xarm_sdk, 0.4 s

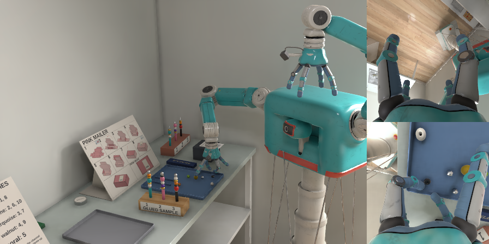R 298 -358 856, -1 1 -100, -2 -100 -1, 22, tips 0 -18 111, 96 0 109, 0 18 111, -92 0 112. L 401 290 1399, 1 0 -100, 25 -97 1, 126, tips 0 73 123, 73 0 123, 0 -73 123, -73 0 123. Base. Camera 1399 1104 1713, -52 -80 -31, -83 55 -4
right.set_servo_cartesian([298.0, -357.6, 856.2, -179.7, 0.7, -0.9])
right.set_gripper_position(146)
right.move_thumb(0.0, -17.5, 111.0)
right.move_index(95.6, 0.0, 109.1)
right.move_middle(0.0, 17.5, 111.2)
right.move_ring(-92.3, 0.0, 111.9)
left.set_servo_cartesian([401.3, 290.0, 1398.9, 179.6, -0.5, 14.6])
left.set_gripper_position(850)
left.move_thumb(0.0, 72.7, 123.1)
left.move_index(72.8, 0.0, 123.1)
left.move_middle(0.0, -72.8, 123.1)
left.move_ring(-72.8, 0.0, 123.1)
base.move(0.0, 0.0, 0.0)

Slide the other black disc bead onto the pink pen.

right.set_servo_cartesian([296.9, -356.0, 823.2, -179.7, 0.5, -1.0])
right.set_gripper_position(135)
right.move_thumb(0.0, -15.5, 111.0)
right.move_index(96.1, 0.0, 108.8)
right.move_middle(0.0, 15.5, 111.2)
right.move_ring(-95.3, 0.0, 109.3)
left.set_servo_cartesian([401.4, 289.8, 1398.9, 179.6, -0.5, 14.6])
